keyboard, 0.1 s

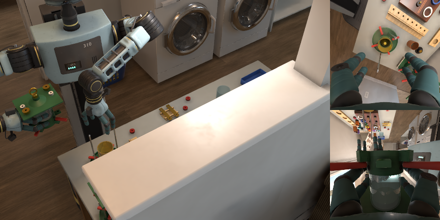R -474 977 954, 81 21 55, -56 0 83, 70, tips 18 -42 131, 19 44 131, -19 39 131, -19 -39 131. L -277 1079 991, 0 100 0, 87 0 -49, 83, tips 19 50 131, 19 -50 131, -19 -49 131, -19 50 131. Base. Camera 1343, -1 71 70, 100 2 0

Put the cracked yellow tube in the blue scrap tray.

R> x15 L> d1 f4 w1 q1
